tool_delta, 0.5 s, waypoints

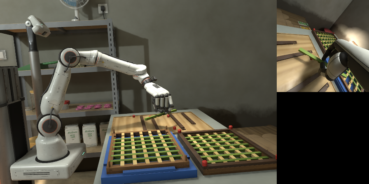R 128 311 1229, 7 100 -6, 69 -9 -72, 0, tips 24 51 155, 26 81 157, 9 64 90, -15 61 79, -31 59 72. Base. Camera 1171, -1 14 99, 100 6 0

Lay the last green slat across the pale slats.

R321546508495491565500t501508497i501493497m500500500r500500499l501499501 B500500500
